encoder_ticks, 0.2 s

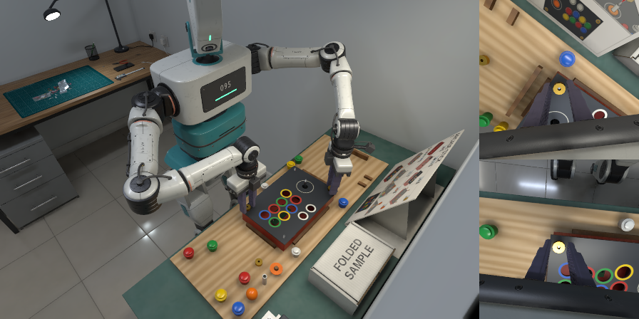R joints 77 40 -87 120 -100 91 -97, 365 -134 888, -1 0 -100, 6 100 0, 31. L joints 102 22 -120 79 -73 68 94, 530 136 887, 0 0 -100, 69 -73 0, 31. Torso joints 376. Base. Camera 813 -588 1681, -54 51 -67, 72 70 -4
2929,2504,1060,3414,909,3079,946,31,3209,2303,688,2951,1217,2823,3120,31,376,0,0,2048

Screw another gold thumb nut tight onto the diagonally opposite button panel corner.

2941,2507,1044,3418,908,3065,636,31,3230,2291,650,2953,1246,2798,3427,31,378,0,0,2048
